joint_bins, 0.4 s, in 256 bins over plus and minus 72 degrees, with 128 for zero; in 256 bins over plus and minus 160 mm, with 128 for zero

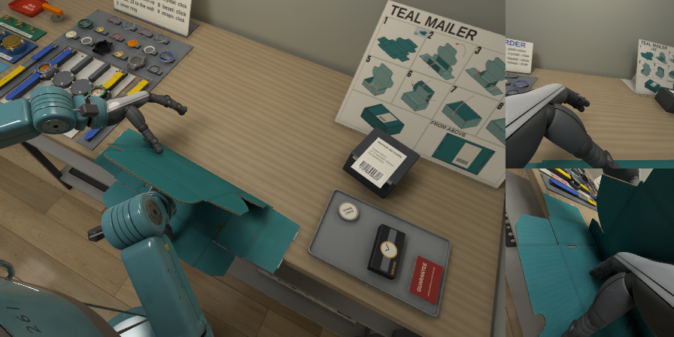R joints 17 6 -51 114 -7 -86 24, 378 2 17, 4 -10 -99, 90 44 -1, 96, tips 15 -12 123, 21 104 125, 5 107 125. L joints 28 38 -41 107 34 -37 77, 517 93 96, 14 -78 -61, -98 -18 0, 96, tips 18 15 122, 21 -106 124, 4 -106 125. Torso joints 359. Base. Camera 208 -257 652, 47 21 -86, 47 -88 4

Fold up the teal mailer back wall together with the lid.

128 128 127 128 128 128 129 233 128 128 128 128 128 128 128 127 128 149 123 115 94 165 151 105 255 126 127 129 128 128 128 128 128 128 128 128 128 128
